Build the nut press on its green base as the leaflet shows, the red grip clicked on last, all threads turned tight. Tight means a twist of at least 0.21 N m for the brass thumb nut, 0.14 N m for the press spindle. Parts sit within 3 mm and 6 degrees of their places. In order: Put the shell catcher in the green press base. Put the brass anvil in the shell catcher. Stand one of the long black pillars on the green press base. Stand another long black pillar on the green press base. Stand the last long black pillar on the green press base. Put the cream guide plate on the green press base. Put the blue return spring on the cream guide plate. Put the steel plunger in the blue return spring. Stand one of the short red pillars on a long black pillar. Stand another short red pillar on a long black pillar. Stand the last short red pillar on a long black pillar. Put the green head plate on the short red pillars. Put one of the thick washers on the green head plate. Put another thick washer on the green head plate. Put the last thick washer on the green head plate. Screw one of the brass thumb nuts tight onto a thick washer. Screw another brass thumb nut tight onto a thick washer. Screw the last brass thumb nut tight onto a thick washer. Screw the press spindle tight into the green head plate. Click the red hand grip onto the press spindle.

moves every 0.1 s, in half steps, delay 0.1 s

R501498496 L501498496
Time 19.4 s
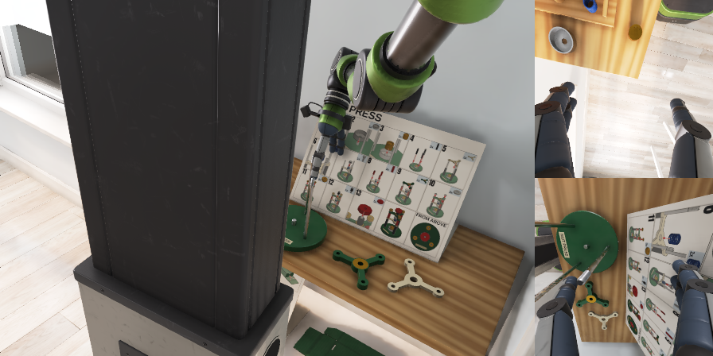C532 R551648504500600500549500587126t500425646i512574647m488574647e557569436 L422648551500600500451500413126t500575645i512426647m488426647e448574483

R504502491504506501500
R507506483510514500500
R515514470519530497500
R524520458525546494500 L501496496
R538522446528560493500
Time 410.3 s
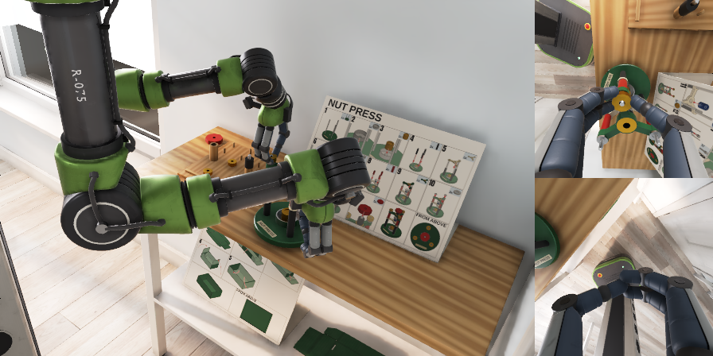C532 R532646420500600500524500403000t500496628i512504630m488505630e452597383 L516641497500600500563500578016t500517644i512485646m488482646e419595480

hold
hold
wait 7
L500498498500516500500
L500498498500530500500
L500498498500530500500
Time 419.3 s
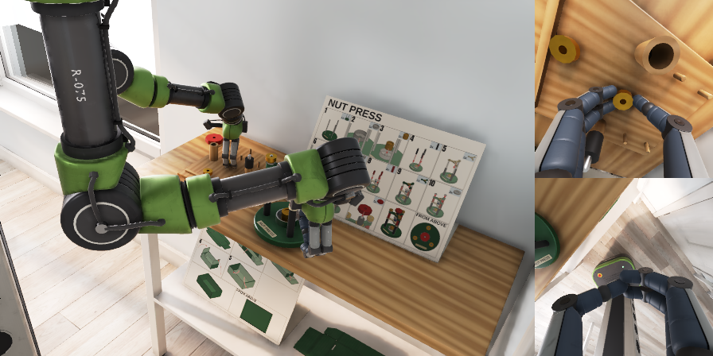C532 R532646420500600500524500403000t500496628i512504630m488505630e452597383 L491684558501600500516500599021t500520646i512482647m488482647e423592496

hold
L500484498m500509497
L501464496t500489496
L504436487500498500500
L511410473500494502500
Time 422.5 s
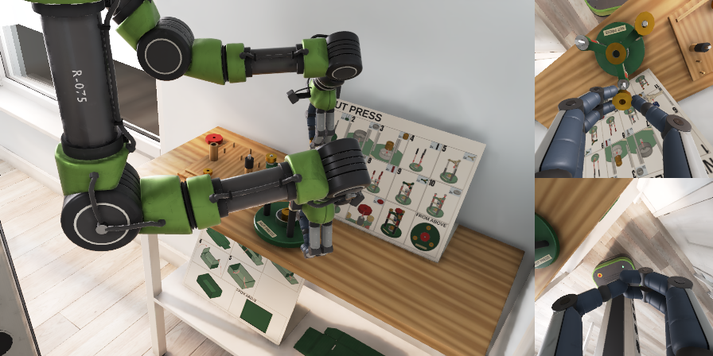C532 R532646420500600501524500403000t500496628i512504630m488505630e452597383 L541629498500600500473500596017t500518645i512483647m488483646e459574479

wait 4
L496512501498500500500
L495526503496500501500
L495536503
L495536503496500501500
L496530501
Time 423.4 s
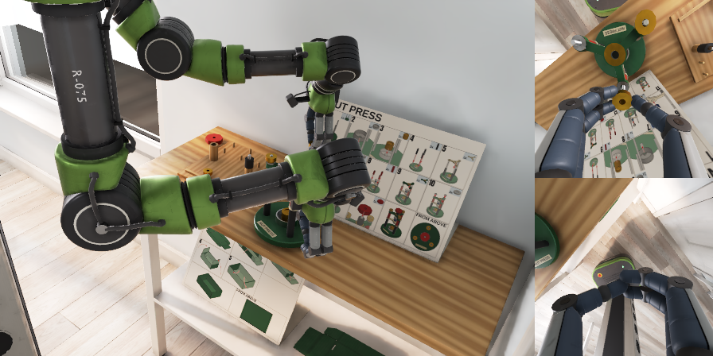C532 R532646420500600501524500403000t500496628i512504630m488505630e452597383 L541633498499600499473501596017t500518645i512483647m488483646e459574480

L496522501
L498512500
hold
hold
hold
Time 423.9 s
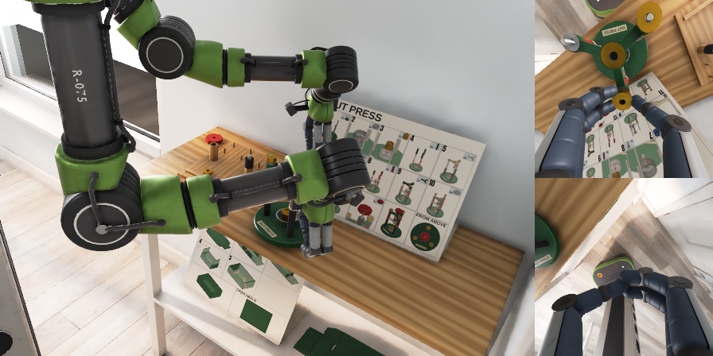C532 R532646420500600501524500403000t500496628i512504630m488505630e452597383 L541638498499600498473502596017t500518645i512483647m488483646e460574480

hold
hold
L496508501
L496514501
L496516501
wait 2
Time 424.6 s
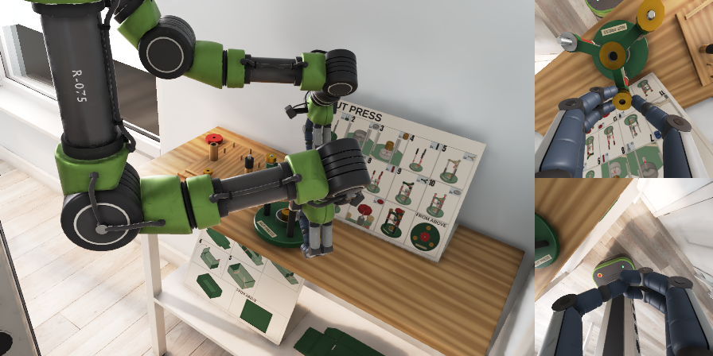C532 R532646420500600501524500403000t500496628i512504630m488505630e452597383 L541640498499600498473502596017t500518645i512483647m488483646e460574480

Lt500488495i500512495m500511496
Lt500490496i500510496m500509496
hold
Lm500509497
hold
L498498500502502498500
L498498500505510497500
L498498500505546497500
L500500500502584498500
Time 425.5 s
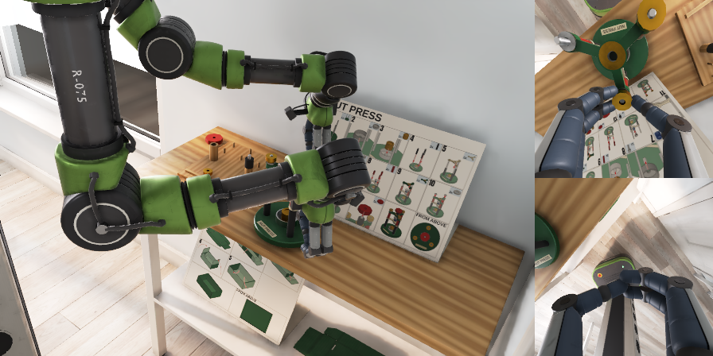C532 R532646420500600501524500403000t500496628i512504630m488505630e452597383 L541640498499600499475501597017t500518645i512483647m488483646e459574480

L500500500500616498500t500489496i500511496m500509497
L498498500500630498500
L498498500500634498500t500487495i500511496m500510496
L498498500502634498500t500485494i500512496m500511496
L498498500502634498500t500484494i500513496m500512496
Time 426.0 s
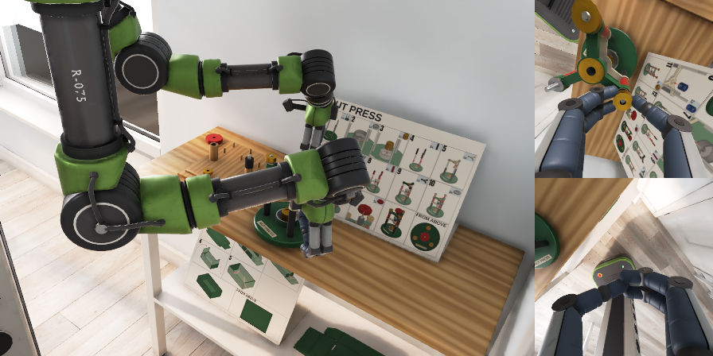C532 R532646420500600500524500403000t500496628i512504630m488505630e452597383 L541640498499600499547501588017t500518645i512484646m488484646e447584480

L498498500500630498500
L498498500501596496500
L498498500499554496500
hold
Lt500486495i500511496m500510496
